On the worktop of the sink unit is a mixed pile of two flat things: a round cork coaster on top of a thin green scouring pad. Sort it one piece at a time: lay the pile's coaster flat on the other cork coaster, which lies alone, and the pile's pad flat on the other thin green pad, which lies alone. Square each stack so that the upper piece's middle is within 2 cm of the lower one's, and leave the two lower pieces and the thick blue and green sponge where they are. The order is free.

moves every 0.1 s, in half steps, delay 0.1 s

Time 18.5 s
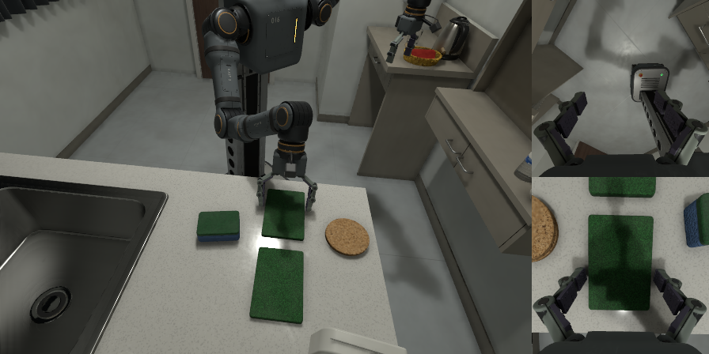C544 R516638361496591460401500511106e475627439 L626599510500600500422500437106e595519583

hold
hold
hold
R497498501500500500492
R497494501
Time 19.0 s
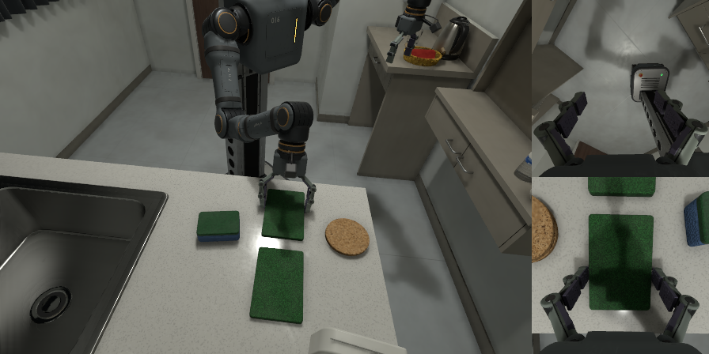C544 R516638361495591460401500512098e475627439 L626599510500600500422500437106e595519583

R497492501500500500490
R496492501500500500490
R496490499500500500490
R496490499500500500490
R498488499
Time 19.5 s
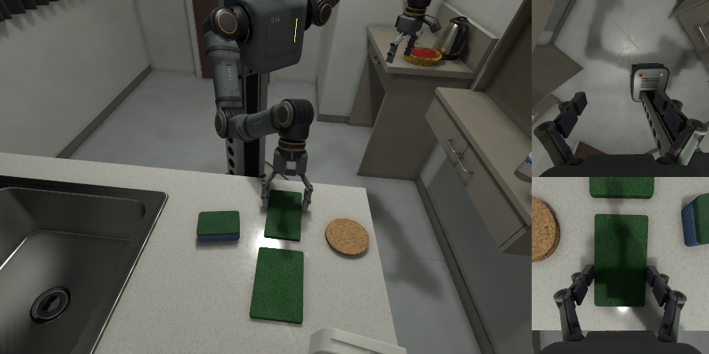C544 R516636362495591460401500512081e476627438 L626599511500600500422500437106e595519583

hold
hold
hold
hold
hold
R499480497
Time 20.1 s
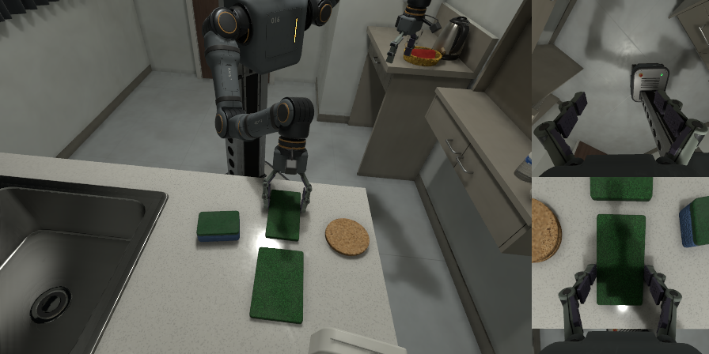C544 R516635361495591460401500512079e476626438 L626599510500600500422500437106e595519583

R497462491
R493452462
R489454429
R485466396
R483478377
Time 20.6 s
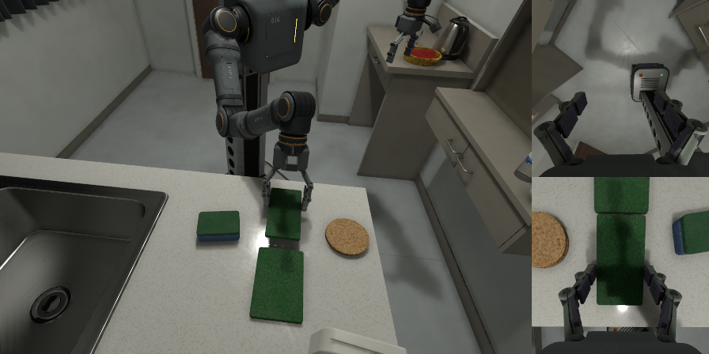C544 R516629357495591460401500512079e477622434 L626599511500600500422500437106e595519583

R481488370
R481494368
R483500377
R485506388
R487514410
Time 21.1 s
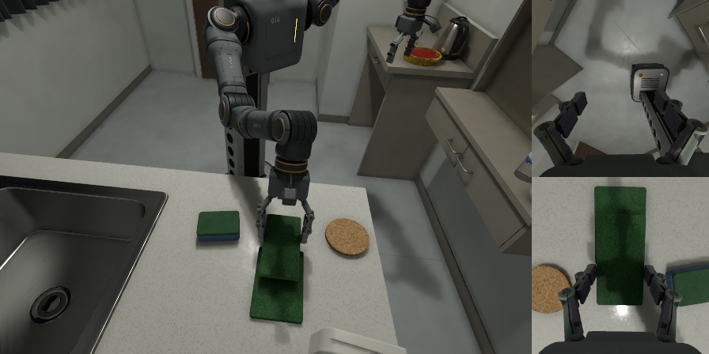C544 R513627332495592461401500512079e483604423 L626599510500600500422500437106e595519583

R490524432
R494528460
R497528482
R499520496
hold
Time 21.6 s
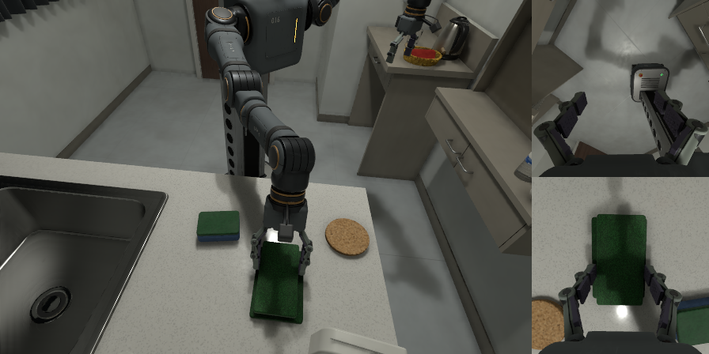C544 R511632318495592460401500512079e487586418 L626599510500600500422500437106e595519583

hold
hold
hold
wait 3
R498498506
R498498508
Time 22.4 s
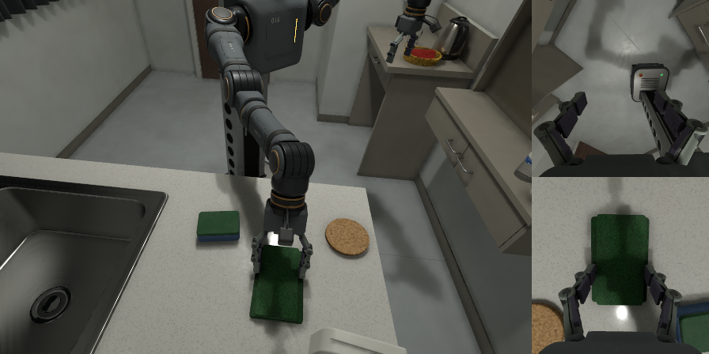C544 R511633318495591460401500512079e487586418 L626599510500600500422500437106e595519583

hold
hold
hold
hold
R497498503500500500527
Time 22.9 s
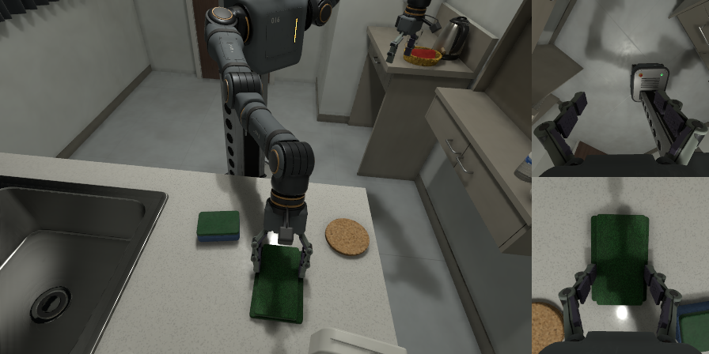C544 R511633318495591460401500512079e487588418 L626599510500600500422500437106e595519583

hold
hold
hold
hold
hold
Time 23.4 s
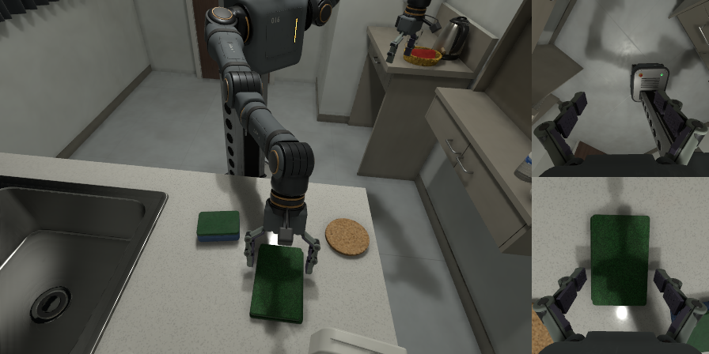C544 R511633318495591460401500512106e487587418 L626599510500600500422500437106e595519583

R498494506
R498478506
R498460508
R495432515
R491412527
R487404542
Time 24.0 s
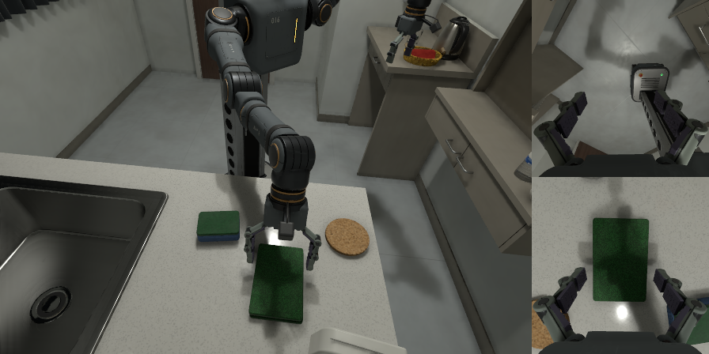C544 R511627319495591460401500511106e486588418 L626599510500600500422500437106e595519583

R484410550
R484426550
R487446542
R491468529
R495482515
